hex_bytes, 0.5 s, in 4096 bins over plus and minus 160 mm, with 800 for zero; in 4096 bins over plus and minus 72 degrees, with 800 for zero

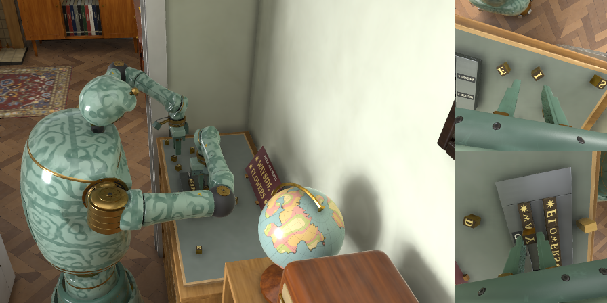R -26 1024 1224, -1 100 0, -96 -1 -26, 19. L -150 1023 1451, 0 100 -1, -27 1 96, 35. Base. Camera 1941, 3 58 82, 100 -5 0

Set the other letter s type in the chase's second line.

7A27EA8177FE80C859EDA86ACA37F77F27F820AAED800800800
